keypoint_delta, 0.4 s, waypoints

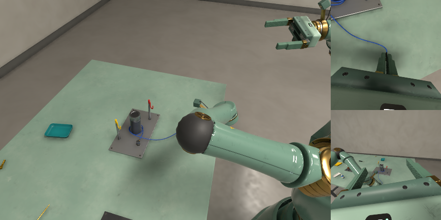R 372 327 714, -99 11 -3, -4 -17 98, 110. L 139 705 630, -37 83 42, 75 1 66, 5. Base. Camera 738, 2 69 72, 100 -2 0

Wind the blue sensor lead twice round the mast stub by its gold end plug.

R500499500 L494515501495499498503500505 B500500500
